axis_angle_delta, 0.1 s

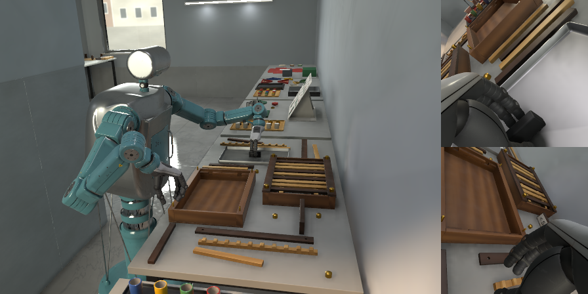R 352 -454 163, 0 0 -100, 70 72 0, 29, tips 15 24 124, 23 69 126, 6 69 125. L 509 354 24, 0 -1 -100, 0 100 -1, 30, tips 15 -24 124, 23 -69 126, 6 -69 125. Base. Camera 743 -1443 686, -21 92 -33, 98 21 -4

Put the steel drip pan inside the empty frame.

right gripper: 3.0; thumb: 0.0 0.0 0.0; index: 0.0 0.0 0.0; middle: 0.0 0.0 0.0
left position: 0.0 0.0 0.0; gripper: 2.7; thumb: 0.0 -0.2 0.0; index: 0.0 0.4 -0.1; middle: 0.0 0.2 0.0
